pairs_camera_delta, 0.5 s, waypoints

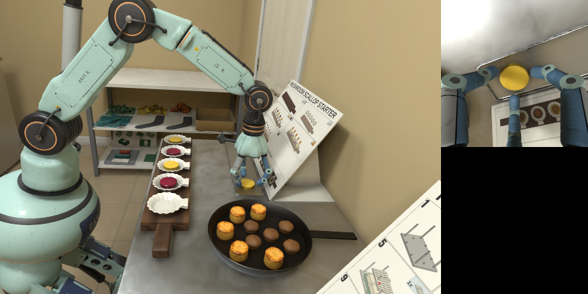R 80 95 853, -6 91 42, 73 -24 64, 55, tips 0 -36 146, 31 18 146, -31 18 146. Base. Camera 466, 7 -91 -42

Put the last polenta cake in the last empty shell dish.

position x=-1 y=+8 z=+4 rotation rx=+0.0 ry=-0.2 rz=-0.1 grip=-11 thumb thumb_x=+0 thumb_y=+8 thumb_z=+0 index index_x=-7 index_y=-5 index_z=+0 middle middle_x=+7 middle_y=-4 middle_z=+0 | base forward=+0 left=+0 turn_left=+0.0
